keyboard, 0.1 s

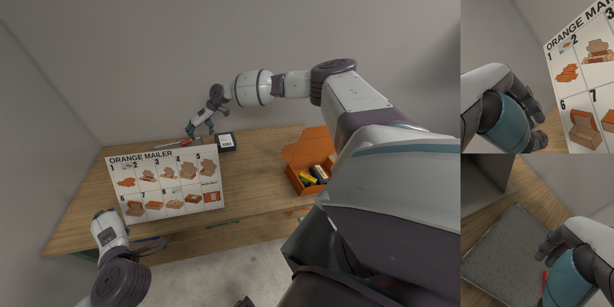R -160 542 696, -6 99 16, -94 0 -33, 80, tips 22 8 153, 30 108 154, 6 108 154. L -384 540 207, -46 79 41, 58 61 -54, 13, tips 21 -42 153, 30 -75 154, 6 -75 154. Base. Head -42 45. Camera 1522, 0 71 71, 100 0 0

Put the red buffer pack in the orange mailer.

R> a24 f8 w13 q3 x1
